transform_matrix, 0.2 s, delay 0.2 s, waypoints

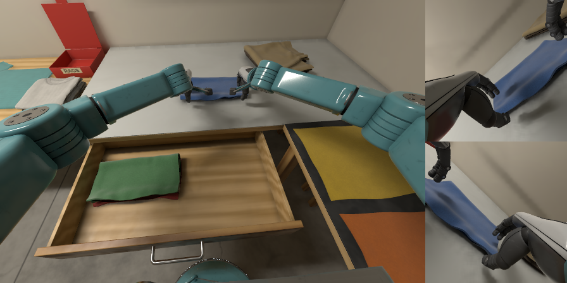R 723 -169 887, 31 0 -95, 95 0 31, 50, tips 15 14 124, 21 79 125, 4 79 125. L 729 38 887, 32 0 -95, -95 -1 -32, 50, tips 15 -15 124, 21 -79 126, 4 -80 125. Base. Head -5 52. Camera 170 -7 1288, 61 -5 -79, -9 -100 0
right matrix: -0.002 0.949 0.314 0.723 1.000 0.002 -0.001 -0.169 -0.001 0.314 -0.949 0.887; gripper: 0.050; thumb: 0.015 0.014 0.124; index: 0.021 0.079 0.125; middle: 0.004 0.079 0.125
left matrix: 0.006 -0.949 0.316 0.729 -1.000 -0.005 0.002 0.038 0.000 -0.316 -0.949 0.887; gripper: 0.050; thumb: 0.015 -0.015 0.124; index: 0.021 -0.079 0.126; middle: 0.004 -0.080 0.125
base: 0.000 0.000 0.000
head: -0.089 0.909

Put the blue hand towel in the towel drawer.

right matrix: -0.002 0.968 0.252 0.734 1.000 0.001 0.005 -0.169 0.004 0.252 -0.968 0.876
left matrix: 0.006 -0.968 0.253 0.739 -1.000 -0.006 -0.002 0.038 0.003 -0.253 -0.968 0.876; thumb: 0.015 -0.014 0.124
base: 0.000 0.001 0.000
